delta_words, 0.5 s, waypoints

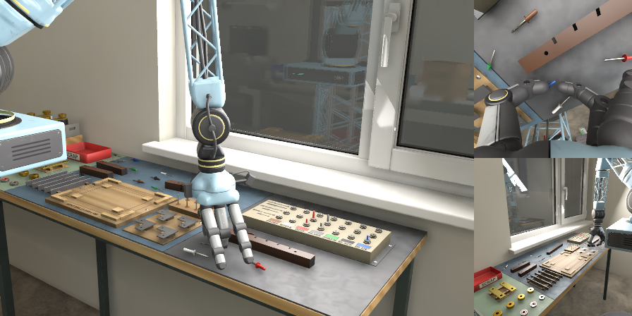R -38 498 1031, 5 100 -1, 37 -3 -93, 14, tips 0 -20 158, 30 124 157, 0 18 160, -30 125 157. Camera 509, 1 27 96, 100 -2 0

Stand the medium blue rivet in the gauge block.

R left 1 down 10 away 1 cw 1 open 1t500500500i500500500m500501500
